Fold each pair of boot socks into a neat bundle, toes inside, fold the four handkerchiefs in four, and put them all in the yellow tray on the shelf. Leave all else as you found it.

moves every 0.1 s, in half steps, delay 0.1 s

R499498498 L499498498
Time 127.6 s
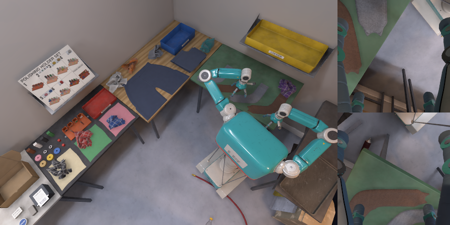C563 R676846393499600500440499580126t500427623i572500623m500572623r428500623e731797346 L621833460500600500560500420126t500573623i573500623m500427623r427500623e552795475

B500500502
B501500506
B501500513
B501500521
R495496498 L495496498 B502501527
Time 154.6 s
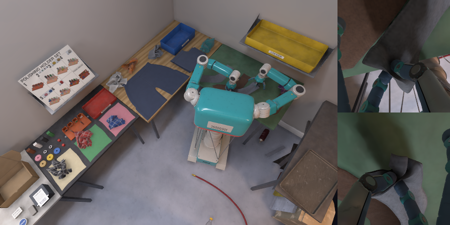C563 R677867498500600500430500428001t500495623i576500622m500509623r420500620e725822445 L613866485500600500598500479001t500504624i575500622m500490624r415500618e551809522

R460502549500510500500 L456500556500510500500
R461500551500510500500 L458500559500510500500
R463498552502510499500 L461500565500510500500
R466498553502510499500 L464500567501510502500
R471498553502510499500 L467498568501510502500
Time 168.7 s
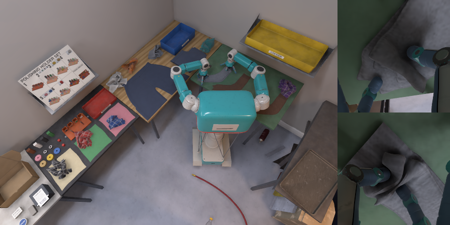C563 R626885561500600500435500424015t500484620i590500614m500513619r412500615e669832503 L559883538501600500599499484048t500531623i596500608m500469623r405500609e494822508

Rt500498501m500503502r497500497
Rt500498501i501500499m500503502r495500496
Rm500503502r496500497
R501498502t500494501i503500498m500508502
R504498503t500486502i506500495m500518503r491500493
R504498503t500481501i507500494m500523502r492500494
R504498503t500483501i504500497m500522502
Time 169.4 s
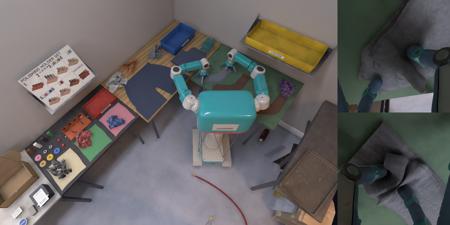C563 R626884562500600500434500424028t500477623i591500613m500518621r413500616e669832504 L559883538501600500599499484048t500531623i596500608m500469623r405500609e494822508

R504500503t500488500i502500498m500520501
R504500503t500495500i503500497m500516501r497500497
R504500503t500499500i503500497m500514501r497500497
R502500504t500501500r497500497
R502502504
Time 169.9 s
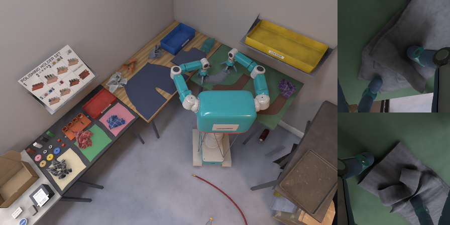C563 R627884563500600500434500424068t500460623i595500610m500541622r407500612e669831504 L559883538501600500599499484048t500531623i596500608m500469623r405500609e494822508

R504502503t500501500m500504501
R504500503m500502501 Lt500501500
R504502504m500500501 L499500498
Rm500498501
Rm500496501
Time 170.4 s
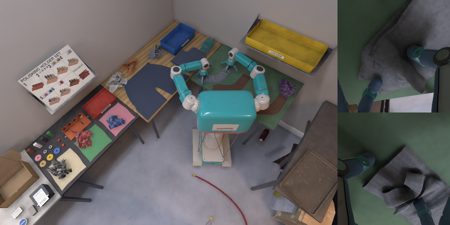C563 R628884564499600500435499424072t500461623i596500608m500547623r407500612e668831504 L559883538501600500599499484048t500531623i596500608m500469623r405500609e494822508

Rm500494500
Rm500492500
Rm500492500 Lt500500501
Rm500492500
Rm500493500
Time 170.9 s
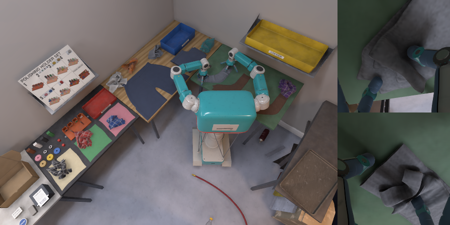C563 R628884564499600500435499424067t500461623i596500608m500542623r407500612e668831504 L559883538501600500599500484048t500531623i596500608m500469623r405500609e494822508

Rm500494500
hold
hold
hold
Rm500499501 L499486498
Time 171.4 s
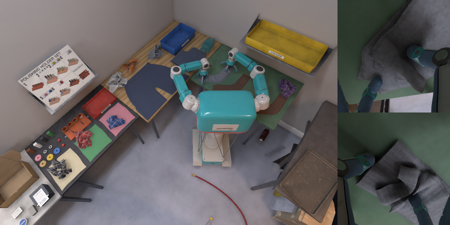C563 R628884564499600500435499424062t500461623i596500608m500537623r407500611e668831504 L559883538501600500599499484048t500531624i596500608m500469623r405500609e494822508

L499474498
Rm500500501 L500466500t500500499
L500466500498498501500
Rm500501501 L500474500500492500500
L502484499500480500500
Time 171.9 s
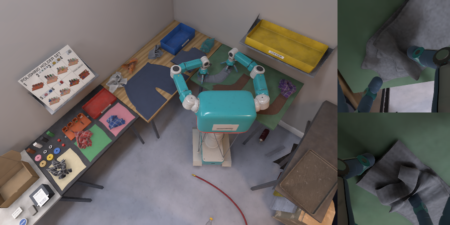C563 R628884564499600500435499424062t500461623i596500608m500537623r407500611e668831504 L559877538500600500599500485048t500531623i596500608m500469623r405500609e494819508

Rm500502501 L501492497500448500500
L502494499500416500500
L500496500503402501500
R502502499m500502501 L500498500503400501500
Rm500503501 L499498498502400499500
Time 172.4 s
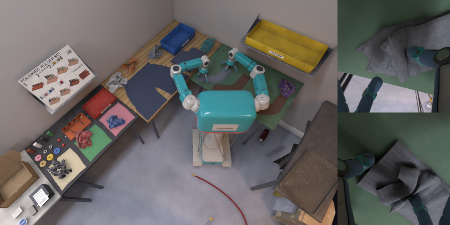C563 R628884564499600500435499424063t500461623i596500608m500537623r407500611e668831504 L559876538500600500588500547048t500531623i596500608m500469623r405500609e494818508

L499498498502398499500
L499498498500398500500
Rm500504501 L502498499500400500500e505490502
L500496500503400501500
L500496500503398501500
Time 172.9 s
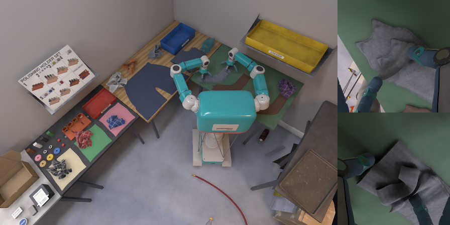C563 R628884565500600500435500424063t500461623i596500608m500537623r407500611e668831504 L559876538500600500514500599048t500531623i596500608m500469623r405500609e494817508

L499496498502398499500
Rm500504500 L499498498500400500500
L499498498500400500500
Rm500504500 L502498499502398499500
Rm500504501 L500498500503398501500
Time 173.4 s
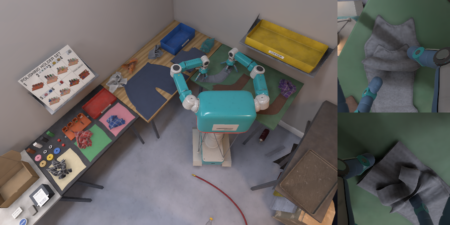C563 R628884565500600500435500424064t500461623i596500608m500538623r407500611e668831504 L559876538500600500429500570048t500531623i596500608m500469623r405500609e494816508

Rm500504501 L499498498501404502500
L499502498500432500500
L499506498502464499500
L499514498
L502520499500498500500
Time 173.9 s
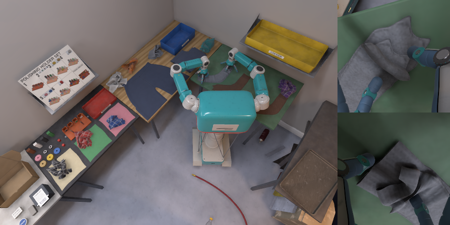C563 R628884565500600500435500424064t500461623i596500608m500539623r407500611e668831504 L559877538500600500401500516048t500531623i596500608m500469623r405500609e494815508

L502524499
L499520498
L499512498
hold
Rm500504502
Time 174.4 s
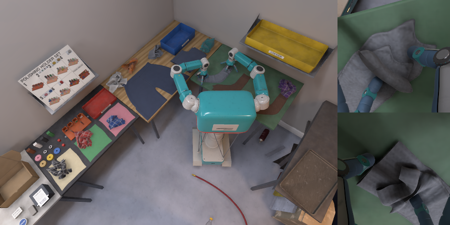C563 R628884565500600500435500424065t500461623i596500608m500539623r407500611e668831504 L559882538500600500401500516048t500531623i596500608m500469623r405500609e494818508

hold
hold
L499500498
Rm500504501 L499502498
L499504498
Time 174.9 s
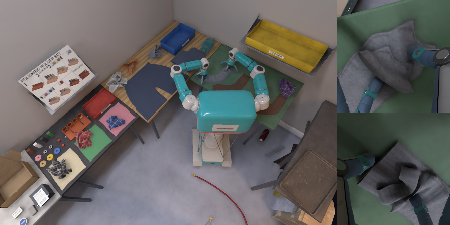C563 R628884565500600500435500424064t500461623i596500608m500539624r407500611e668831504 L559883538500600500401500516048t500531623i596500608m500469623r405500609e494819508

L502504499
L502506499
L499506498
Lm500499501
Rm500504500 L497504499
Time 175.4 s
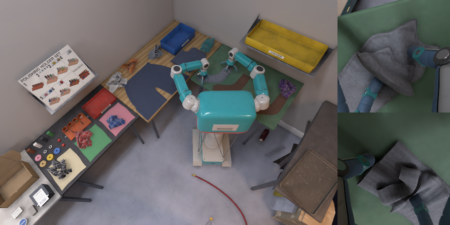C563 R628884565500600500435500424064t500461623i596500608m500539624r407500611e668831504 L559884538500600500401500516047t500531623i596500608m500471622r405500609e495819508

Lm500498502
hold
Lm500497502
hold
hold
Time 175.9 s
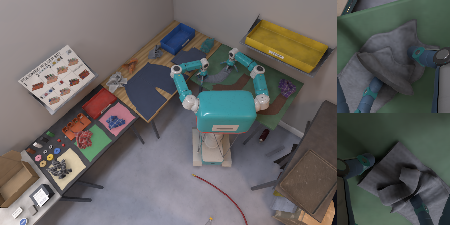C563 R628884565500600500435500424065t500461623i596500608m500539623r407500611e668831504 L559884538501600500401501516047t500531623i596500608m500471622r405500609e494819508

Rm500503501 L499504498t500496500m500503501
L504504498
L507504496t500496501m500504501
L507504496t500496501m500504501
Rm500502501 L505504497t500495500m500503501
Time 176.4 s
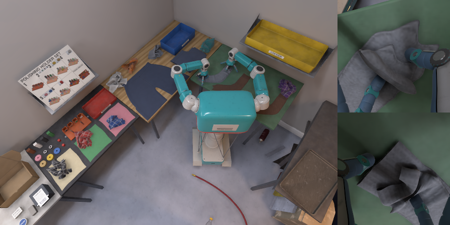C563 R628884565500600500435500424065t500461623i596500608m500539623r407500611e668831504 L561884537501600500401501516038t500527623i596500608m500476622r405500609e495820508

L505502497t500494500m500503501
L507502496t500494500m500503501
L508502498t500494500m500503501
L506502499t500494499m500502501
L505502497t500494499m500502501
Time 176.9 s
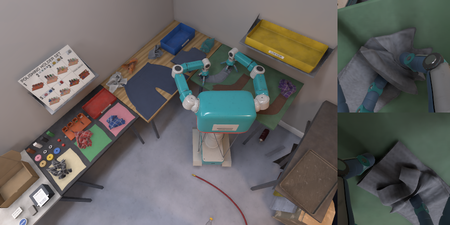C563 R628884564500600500435500424065t500461623i596500608m500539623r407500611e668831504 L562884537500600500401500516023t500519624i596500608m500482622r405500609e497820509

L505502497t500495500m500502502
L505502497t500496500m500502501
L505502497t500496500m500502501
Lt500495500m500502501
Lt500495500m500502502
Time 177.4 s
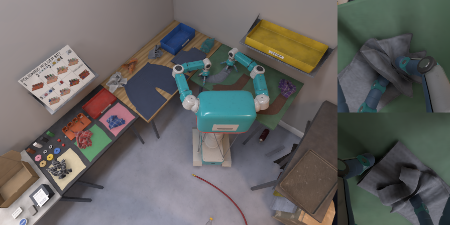C563 R628884564500600500435500424065t500461623i596500608m500539623r407500611e668831504 L564884537500600500401500516009t500511623i596500608m500489622r405500609e498820509

L499502498t500495500m500502502
Lt500494499m500503501
Lt500493499m500499500
Lt500492496i499500501m500508496
Lt500483489i496500503m500522487r502500501
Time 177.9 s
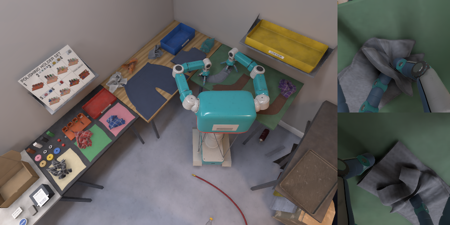C563 R628884564500600500435500424065t500461623i596500608m500539623r407500611e668831504 L564883537500600500401500516005t500508625i596500608m500490623r405500609e499820509

Rm500502501 L499504498t500476481i495500504m500533475r504500503
Lt500474479i495500504m500534472r506500505
Li495500504r505500504
Li495500504r503500502
Li494500504r503500502
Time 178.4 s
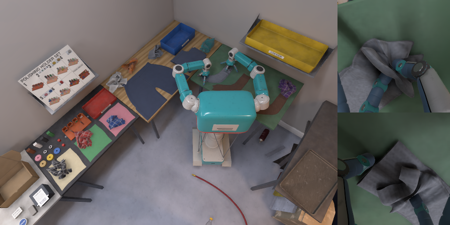C563 R628884564500600500435500424065t500461623i596500608m500539623r407500611e668831504 L564884537500600500401500516002t500507624i590500614m500491622r412500616e498820509

Li494500504
Li494500504r503500502
Li494500503
Li495500503
Li496500502
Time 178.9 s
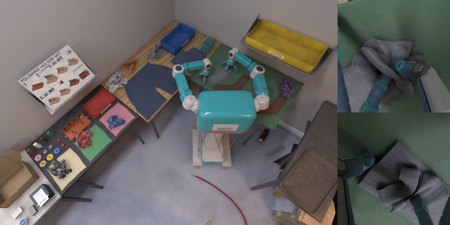C563 R628884564500600500435500424065t500461623i596500608m500539623r407500611e668831504 L564884537500600500401500516002t500507624i580500620m500491622r417500618e499820509

Li496500502
Li498500501
Li498500501
Li498500501
hold
Li499500500
L500498500
Rm500502500 L499496498
L501494497
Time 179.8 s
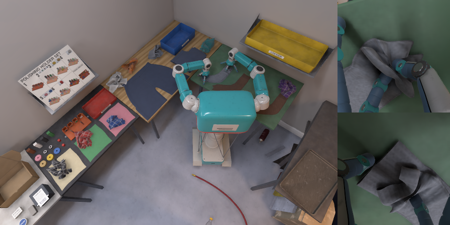C563 R628884564500600500435500424065t500461623i596500608m500539623r407500611e668831504 L564883537500600500401500516002t500507624i575500622m500491622r417500619e499820509

L504488496
L507478496
L510472497
Rm500501501r497500497 L513470498
L516470496
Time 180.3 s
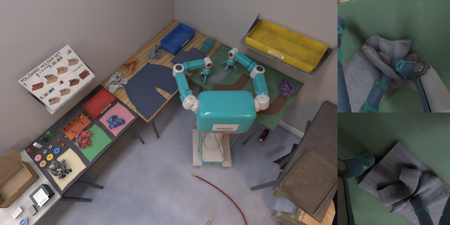C563 R628884565500600500435500424065t500461623i596500608m500539623r407500611e668831504 L566879537500600500401500516002t500507624i576500622m500491622r417500619e499818510

L518470495
L521470496
L524472495
L528476493
L529478495
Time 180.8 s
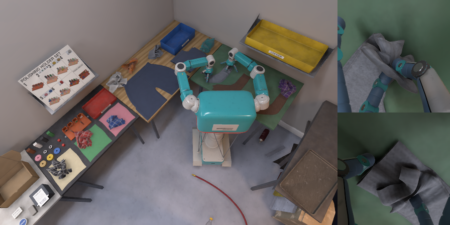C563 R628884564500600500435500424065t500461623i596500608m500539623r407500611e668831504 L571872535500600500401500516002t500507624i576500622m500491622r417500619e504814510

L528482497
L530488496
Rm500501501 L530492498
L530492498
L530494498
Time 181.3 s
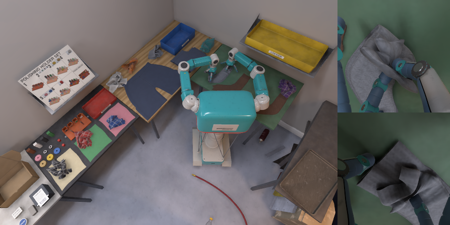C563 R628884564500600500435500424065t500461623i596500608m500539623r407500611e668831504 L579869535500600500401500516002t500507624i576500622m500491622r417500619e511813511

L530496498
L527496500
L521496501
L513498500
L508498498
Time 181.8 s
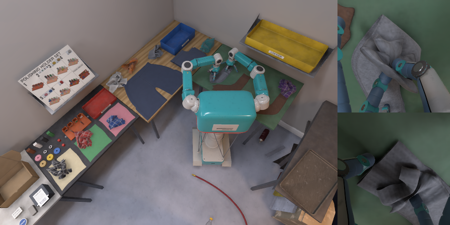C563 R628884564500600500435500424064t500461623i596500608m500539623r407500611e668831504 L585868535500600500401500516002t500507624i576500622m500491622r417500619e518812512

hold
hold
hold
L502498499500498500500
L506498499
L512498501500498500500
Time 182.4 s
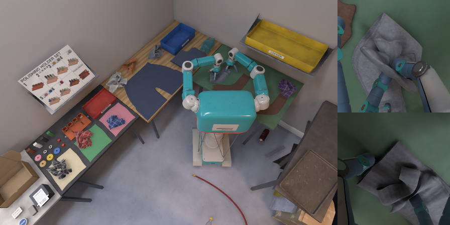C563 R628884564500600500435500424064t500461623i596500608m500539623r407500611e668831504 L587869535500600500401500516002t500507624i576500622m500491622r417500619e519813512

L516500501502498499500
L521504501502496499500
L523506502500494500500
R502502499 L526508503500494500500
L526508503500496500500
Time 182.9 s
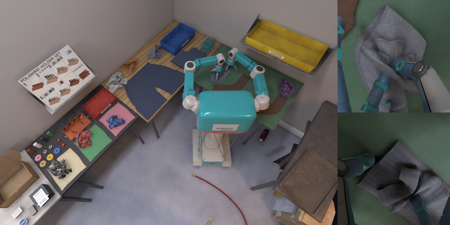C563 R628884564500600500435500424064t500461623i596500608m500539623r407500611e668831504 L591870536500600500401500513002t500507624i576500622m500491622r417500619e524813512

L524510504502494499500
L523512502502494499500
L521516503500494500500
L521518503500494500500
L519520502
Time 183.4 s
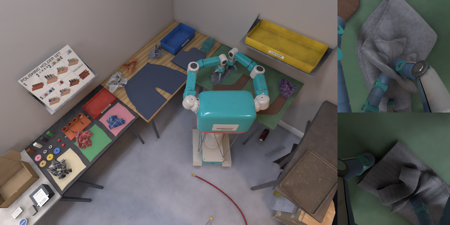C563 R628884564500600500435500424065t500461623i596500608m500539623r407500611e668831504 L599874537500600500400500507002t500507624i576500622m500491622r417500619e531816511

L514520502500498500500
L512516501500498500500
L509512500
L504508500
L502506499
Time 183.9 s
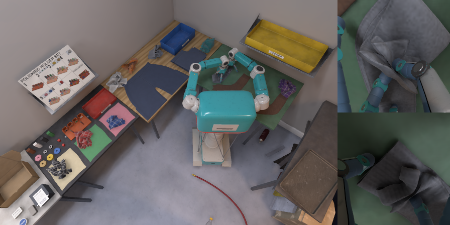C563 R628884564500600500435500424065t500461623i596500608m500539623r407500611e668831504 L602879537500600500400500505002t500507624i576500622m500491622r417500619e535819510

hold
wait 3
L499500498
L499502498
L500504500
L500504500
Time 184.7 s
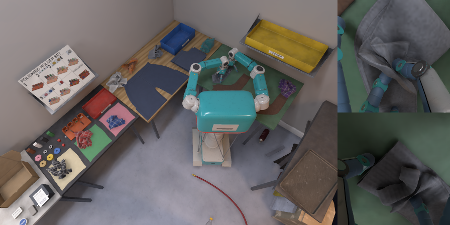C563 R628884564500600500435500424065t500461623i596500608m500539623r407500611e668831504 L602880537500600500400500505002t500506624i576500622m500491622r417500619e536820510

L499504498
L499504498
L500504500
L502502499
L501502497
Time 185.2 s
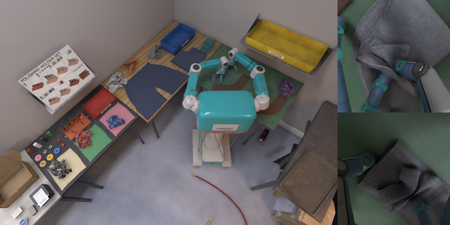C563 R628884564500600500435500424065t500461623i596500608m500539623r407500611e668831504 L602882537500600500400500505002t500506623i576500622m500491622r417500619e536821510

hold
L499502498
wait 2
R500496500500500500500
R502484499
R502472499m500501500
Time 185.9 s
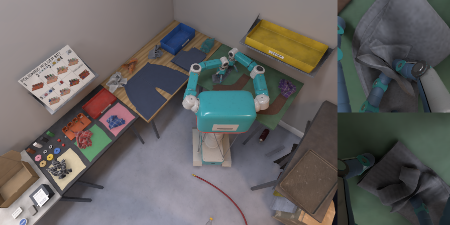C563 R628884565499600500435499424065t500461623i596500608m500539623r407500611e668831504 L602882537500600500400500505002t500506623i576500622m500491622r417500619e536821510

R501462497
R499462498m500499500
R499476498m500499500
hold
hold
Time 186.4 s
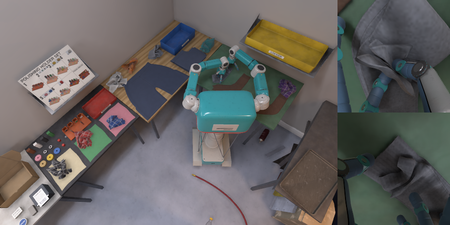C563 R628877564500600500435500424065t500461623i596500608m500539624r407500611e668828504 L602882537500600500400500505001t500506623i576500622m500491622r417500619e536821510

hold
R500496500t500501500m500498500
R499496498t500505500m500494500
R496496497t500505500
R496496497t500506500m500494500
R496494497t500506500m500494500
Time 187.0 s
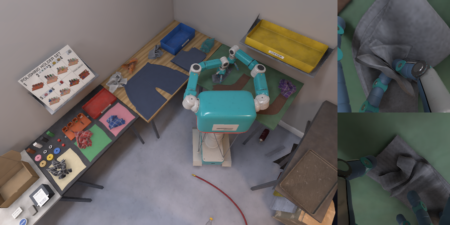C563 R628876564499600500435499424056t500465623i596500608m500534624r407500611e668828504 L602882537500600500400500505001t500506623i576500622m500491622r417500619e536821510

R496494497t500506500m500494500
R496494497t500506500m500494500
R496494497t500506500m500494500
R496494496t500506500m500494500
R496496496t500506500m500494500
